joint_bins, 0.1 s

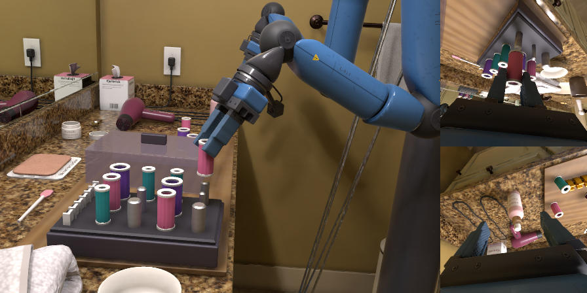R joints 49 -3 133 17 -112 -34, 356 -440 196, 39 -4 -92, 10 99 0, 94. L joints 7 -19 138 -12 -84 19, 407 306 174, 52 28 -81, -48 88 0, 29. Torso joints 795. Base. Camera 356 1045 399, 4 -96 -29, -100 -6 6

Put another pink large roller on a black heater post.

128 128 128 128 128 128 255 128 127 124 128 133 129 56 128 128 128 128
